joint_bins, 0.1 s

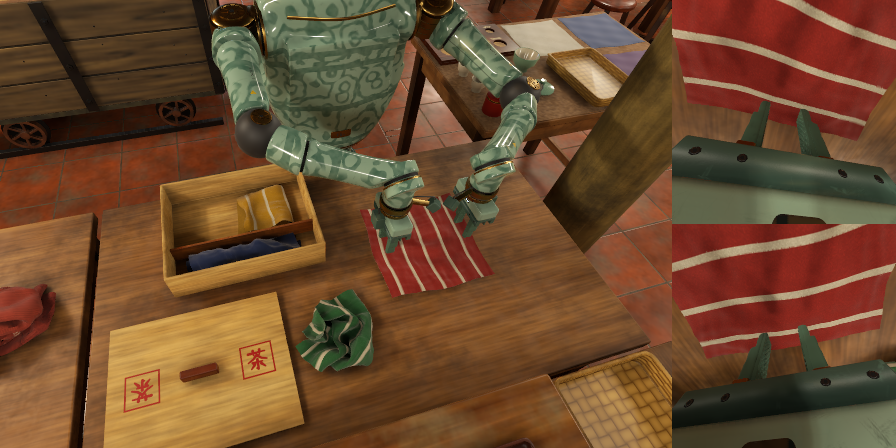R joints 95 6 -101 74 115 -93 7, 529 3 38, 1 -1 -100, 100 -1 1, 36. L joints 73 37 -69 91 107 -115 -2, 535 204 36, 0 0 -100, -100 0 0, 36. Torso joints 269. Base. Camera 1003 -285 813, -57 19 -80, 28 96 3

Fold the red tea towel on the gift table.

125 128 127 127 125 131 127 84 125 126 128 125 124 131 126 83 128 128 128 128
